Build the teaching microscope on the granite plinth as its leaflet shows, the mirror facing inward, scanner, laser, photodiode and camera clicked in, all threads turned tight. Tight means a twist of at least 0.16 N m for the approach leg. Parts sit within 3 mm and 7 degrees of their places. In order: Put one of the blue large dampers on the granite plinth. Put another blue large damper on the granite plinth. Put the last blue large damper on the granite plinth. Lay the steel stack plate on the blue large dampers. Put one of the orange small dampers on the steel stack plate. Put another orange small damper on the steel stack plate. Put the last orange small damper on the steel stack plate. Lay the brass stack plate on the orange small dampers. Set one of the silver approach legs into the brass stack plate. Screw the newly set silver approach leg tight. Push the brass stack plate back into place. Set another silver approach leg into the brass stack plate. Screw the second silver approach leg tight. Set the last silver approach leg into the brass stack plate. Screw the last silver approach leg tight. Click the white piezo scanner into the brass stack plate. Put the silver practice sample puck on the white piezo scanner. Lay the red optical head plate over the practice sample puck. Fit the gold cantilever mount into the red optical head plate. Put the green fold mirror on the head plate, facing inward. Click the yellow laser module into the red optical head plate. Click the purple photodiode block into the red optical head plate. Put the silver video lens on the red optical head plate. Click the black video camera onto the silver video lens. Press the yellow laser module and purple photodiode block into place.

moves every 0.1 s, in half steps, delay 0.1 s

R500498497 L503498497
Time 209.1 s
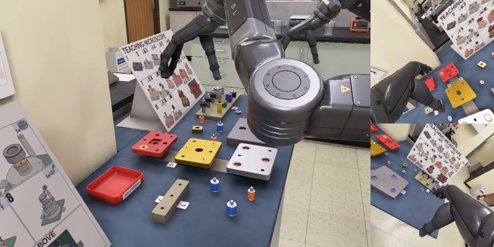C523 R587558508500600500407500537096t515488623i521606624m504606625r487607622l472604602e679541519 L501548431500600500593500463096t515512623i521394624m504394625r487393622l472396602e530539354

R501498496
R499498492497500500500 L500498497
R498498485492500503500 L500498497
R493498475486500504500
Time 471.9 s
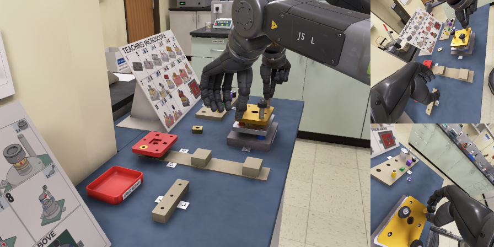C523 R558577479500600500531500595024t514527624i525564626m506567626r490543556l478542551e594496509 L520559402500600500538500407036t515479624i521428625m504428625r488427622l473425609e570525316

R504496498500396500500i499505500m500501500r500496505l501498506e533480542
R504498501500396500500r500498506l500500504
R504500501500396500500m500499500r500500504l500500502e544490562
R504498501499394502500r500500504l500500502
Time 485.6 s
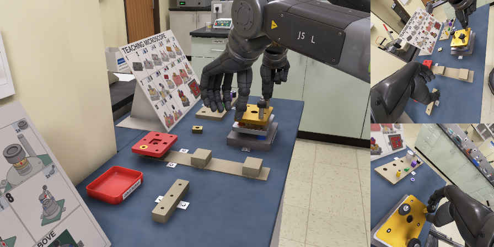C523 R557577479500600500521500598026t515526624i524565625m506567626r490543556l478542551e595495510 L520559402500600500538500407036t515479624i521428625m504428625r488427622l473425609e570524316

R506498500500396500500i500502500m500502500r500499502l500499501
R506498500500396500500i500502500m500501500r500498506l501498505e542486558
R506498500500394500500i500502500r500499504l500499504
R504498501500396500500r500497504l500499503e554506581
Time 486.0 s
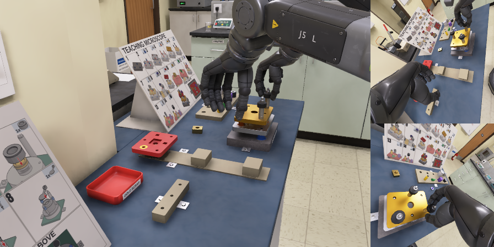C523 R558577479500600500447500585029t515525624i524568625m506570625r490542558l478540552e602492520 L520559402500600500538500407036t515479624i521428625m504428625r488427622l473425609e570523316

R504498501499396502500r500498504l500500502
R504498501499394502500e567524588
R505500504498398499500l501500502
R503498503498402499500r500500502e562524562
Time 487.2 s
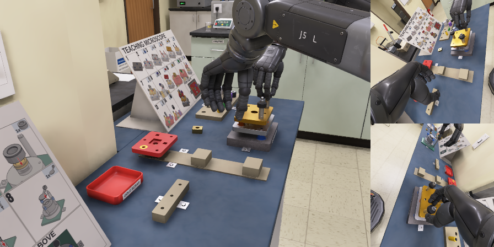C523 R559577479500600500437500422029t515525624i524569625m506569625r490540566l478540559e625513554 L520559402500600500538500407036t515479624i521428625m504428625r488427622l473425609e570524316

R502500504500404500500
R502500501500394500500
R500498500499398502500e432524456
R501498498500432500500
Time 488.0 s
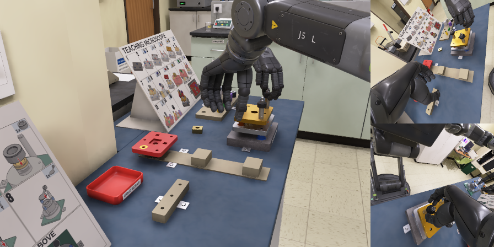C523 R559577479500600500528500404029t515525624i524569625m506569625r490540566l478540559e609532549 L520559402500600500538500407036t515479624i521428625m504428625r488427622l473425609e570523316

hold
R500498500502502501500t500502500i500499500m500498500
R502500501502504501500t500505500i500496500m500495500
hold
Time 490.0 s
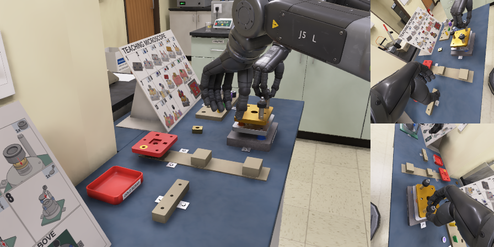C523 R558577479500600500411501455018t514529624i524561625m506563625r490540559l479540554e624514554 L520559402500600500538500407036t515479624i521428625m504428625r488427622l473425609e570524316

R500498500500598500500e431532469
R500498500502588501500m500493497r500501498l500501498
R499496502502548501500
hold
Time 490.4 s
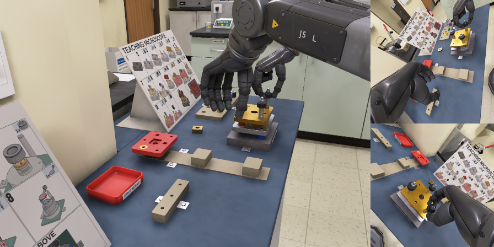C523 R558577479500600500401500515018t512529624i524560625m506563625r490541557l478541552e612519549 L520559402500600500538500407036t515479624i521428625m504428625r488427622l473425609e570523316

R502498504500504500500t507514496i499497499r499502499
hold
hold
R502498501501498498500t504508498i499498499m500495498
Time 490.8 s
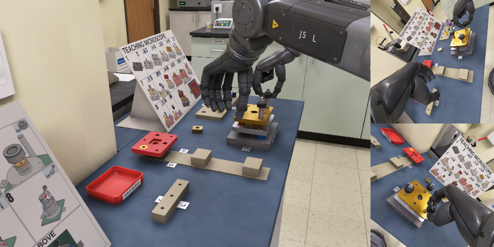C523 R558577479499600500402500522018t512529624i524560625m506563625r490543556l478542551e611519548 L520559402500600500538500407036t515479624i521428625m504428625r488427622l473425609e570523316

Rt500501500i500499500m500499500r501499500
R502498504500498500500t498499500i500501500m500501500
R502498504500492500500t498498500i500502500m500502500
R503498503500462500500t499498500i500503500m500502500
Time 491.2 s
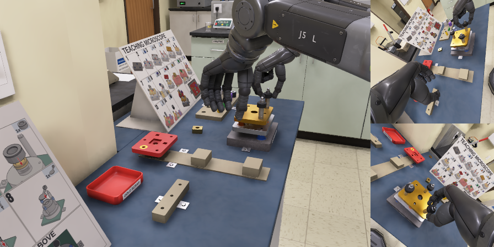C523 R557577479500600500402500520021t512527624i524561625m507564625r490542556l478542551e611519548 L520559402500600500538500407036t515479624i521428625m504428625r488427622l473425609e570523316

R504498501500430500500t499498500i500503500m500503500e551514539
R504498501500414500500t500497500i500504500m500503500
R503498503499414502500t501498500i500505500m500503500r500499503l500499501
R502498501496444502500t503499500r499499504l501498506
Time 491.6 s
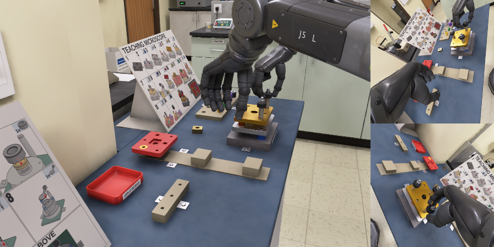C523 R558577479500600501402501478026t511524624i524564625m507567625r491542556l478542551e619521554 L520559402500600500538500407036t515479624i521428625m504428625r488427622l473425609e570523316

R500498500497478500500t503501500r499499508l500499504
Ri500502500l500499503
Rl500500502
Rt501500500r500500502
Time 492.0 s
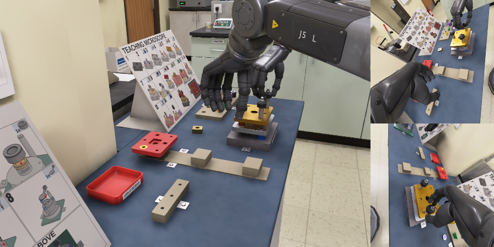C523 R558577479500600500411500454030t514524624i524568625m507569625r490541563l478540555e623524556 L520559402500600500538500407036t515479624i521428625m504428625r488427622l473425609e570523316

Rt501500500r500500502
Rl500500502
R506500502
hold
Rl501500501
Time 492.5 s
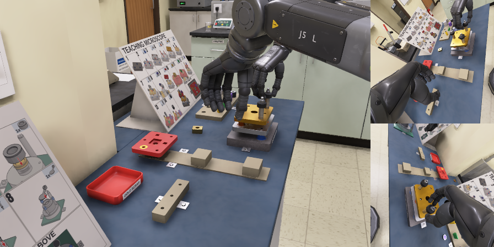C523 R558577479500600500411500454030t515524624i524569625m507569625r490541566l478540558e623524557 L520559402500600500538500407036t515479624i521428625m504428625r488427622l473425609e570523316

hold
hold
R502498501500502500500t500505500i499497501m500495500l500499501
R502498501500504500500
Rt500505500i500496500m500495500
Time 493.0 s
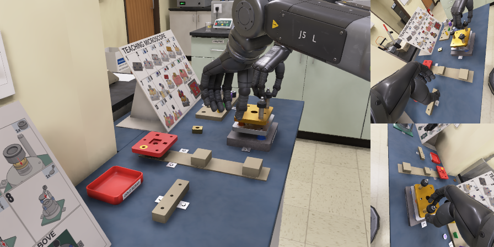C523 R558577479500600500410500455026t515526624i524568625m507567625r490541566l479539559e623524557 L520559402500600500538500407036t515479624i521428625m504428625r488427622l473425609e570523316

Rt500502500i500494500m500495500
Rt500499500i500494500m499500500
Ri500495500
Rt501507498i500497499m500496498
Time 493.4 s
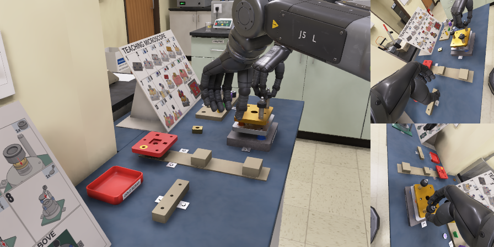C523 R558577479500600500410500456022t515527625i524563626m506565626r490541566l478539560e623524557 L520559402500600500538500407036t515479624i521428625m504428625r488427622l473425609e570523316

Rt502519495i499492497m500490497r500500498l501501498
Rt502521494i498491497m500489496r500500497l501501497
R502498501500502500500t502523493i498489496m499489496
R502498501500514500500t502523492i498489496m499488495r500500497l501500497
R500498500502528501500t502523492r500500497e488486492
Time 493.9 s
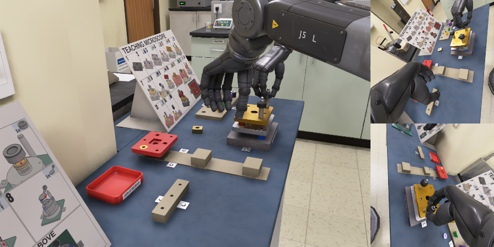C523 R558577479500600500410500457018t515529624i524561625m506563625r490541563l479540557e623524556 L520559402500600500538500407036t515479624i521428625m504428625r488427622l473425609e570523316

R500498500502534501500l500500498
R502498501500534500500t504525491m500487494r500500497l500500498
R500498503499534502500t506528489i498489496m500485493l500500498
R500498503500534500500t508531487i497487495m499482492r500501497l500501498
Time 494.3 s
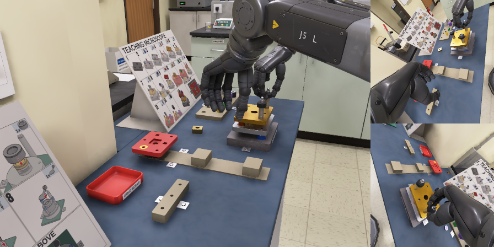C523 R558577479500600500403500477017t511530624i524560625m506564625r490540560l479540554e620522554 L520559402500600500538500407036t515479624i521428625m504428625r488427622l473425609e570524316

R502498501500534500500t510532486m499481491r500501497l500501498
R502498501500536500500
R500498503500536500500t512532487r500501498l500501499
R502498501500532500500e474486478
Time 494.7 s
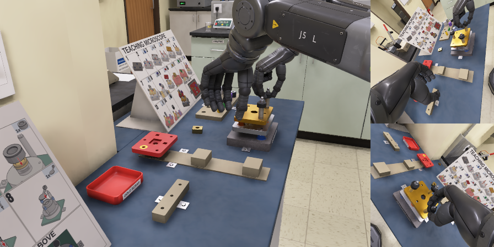C523 R558578479500600500400500502016t509531624i524559625m508564625r490541557l478540552e615520551 L520559402500600500538500407036t515479624i521428625m504428625r488427622l473425609e570524316

R503498503500520500500t514532486m496480491r500501499l500501499
hold
Rt516532486r500501499
hold
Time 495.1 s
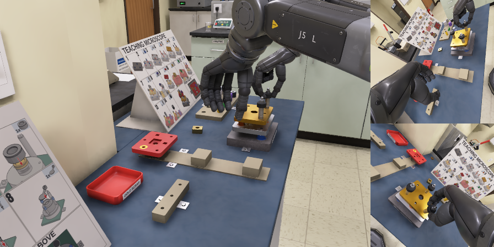C523 R558578479499600500401500517016t508531623i524559625m505563625r490542556l478542551e612519549 L520559402500600500538500407036t515479624i521428625m504428625r488427622l473425609e570523316

R503498503501504498500t517532486m501482491
R502498501501510498500
R502498501500518500500
R503498500500522500500
